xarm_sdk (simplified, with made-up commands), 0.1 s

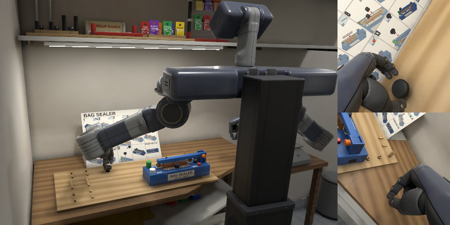R 473 -266 180, 0 0 -100, 70 71 0, 0, tips 11 46 124, 20 54 125, 6 44 68, -10 41 60, -22 40 54. L 577 383 53, 0 0 -100, -92 39 0, 49, tips 15 -15 124, 24 -79 125, 6 -80 125, -10 -40 66, -21 -39 59. Base. Camera -737 489 657, 92 -29 -25, -30 -95 3
right.set_servo_cartesian([472.9, -265.5, 180.4, 179.8, 0.2, 135.5])
right.set_gripper_position(0)
right.move_thumb(10.7, 45.8, 123.5)
right.move_index(19.6, 54.0, 124.8)
right.move_middle(6.0, 43.8, 67.9)
right.move_ring(-9.8, 41.4, 60.0)
right.move_little(-21.7, 40.0, 54.5)
left.set_servo_cartesian([576.6, 382.7, 52.7, 179.8, 0.1, -113.2])
left.set_gripper_position(432)
left.move_thumb(14.9, -15.4, 124.5)
left.move_index(23.6, -78.9, 125.4)
left.move_middle(6.4, -79.6, 125.3)
left.move_ring(-9.7, -40.3, 65.6)
left.move_little(-21.3, -39.3, 59.5)
base.move(0.0, 0.0, 0.0)

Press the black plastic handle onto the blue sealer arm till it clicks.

right.set_servo_cartesian([473.0, -265.6, 180.3, 179.8, 0.2, 135.5])
right.set_gripper_position(3)
right.move_thumb(13.3, 47.6, 123.3)
right.move_index(19.4, 51.9, 123.6)
right.move_middle(6.1, 43.7, 67.2)
right.move_ring(-9.9, 41.5, 60.0)
right.move_little(-21.3, 40.0, 54.6)
left.set_servo_cartesian([577.4, 381.8, 49.9, 180.4, -0.4, -113.7])
left.set_gripper_position(463)
left.move_thumb(14.9, -12.5, 124.5)
left.move_index(23.6, -81.0, 125.4)
left.move_middle(6.4, -80.1, 125.3)
left.move_ring(-9.7, -40.3, 65.7)
left.move_little(-20.8, -38.5, 58.9)
